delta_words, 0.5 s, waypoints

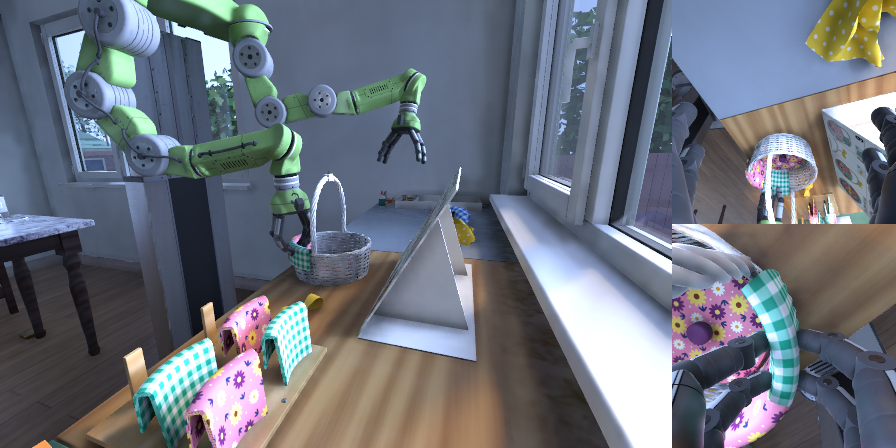R -112 240 751, 5 100 4, -89 6 -45, 15, tips 18 -16 145, 18 15 146, -18 15 146, -18 -16 145. L 218 47 1078, -17 97 -20, 75 0 -66, 126, tips 18 74 147, 18 -74 147, -18 -74 147, -18 74 147. Base. Camera 328, -1 24 97, 100 4 0

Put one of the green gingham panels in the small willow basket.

R left 1 down 7 tipaway 0 close 15t500503498i500494498m500494498r500506499 L right 0 B500500500
